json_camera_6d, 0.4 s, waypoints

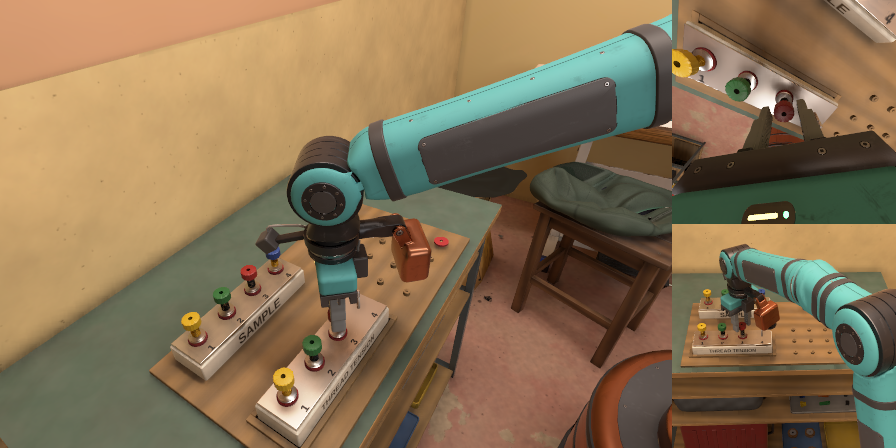R 0 130 595, 4 81 59, -13 -58 80, 36. Camera 1279, -4 -81 -59
{"arm": {"position": [0.000, 0.130, 0.595], "rotation": [-0.990, 0.113, -0.082, -0.133, -0.582, 0.802], "gripper": 0.036}}

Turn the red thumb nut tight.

{"arm": {"position": [0.000, 0.131, 0.596], "rotation": [-0.500, 0.531, -0.684, -0.865, -0.265, 0.427], "gripper": 0.036}}
